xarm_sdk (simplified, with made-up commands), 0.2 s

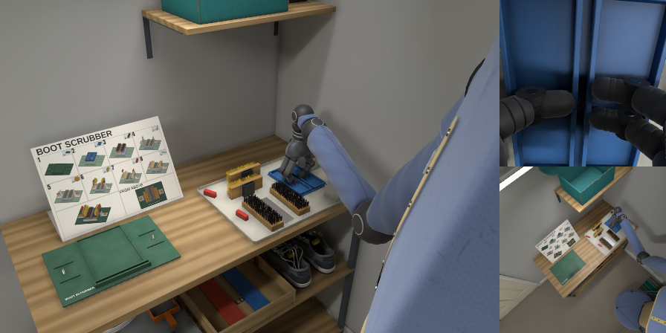R 706 -718 10, 1 4 -100, 33 94 4, 13, tips 0 -19 157, 15 16 160, -15 16 160. Base. Camera 83 538 901, 48 -71 -52, -83 -56 1
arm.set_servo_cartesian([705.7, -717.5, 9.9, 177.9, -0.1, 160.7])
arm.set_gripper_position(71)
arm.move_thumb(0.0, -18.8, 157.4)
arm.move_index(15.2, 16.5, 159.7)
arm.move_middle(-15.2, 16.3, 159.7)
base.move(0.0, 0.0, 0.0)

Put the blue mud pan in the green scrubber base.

arm.set_servo_cartesian([705.6, -717.3, 11.6, 177.8, -0.1, 160.7])
arm.set_gripper_position(1)
arm.move_thumb(0.0, -9.0, 152.4)
arm.move_index(15.2, 7.3, 155.6)
arm.move_middle(-15.2, 7.2, 155.5)
base.move(0.0, 0.2, 0.0)
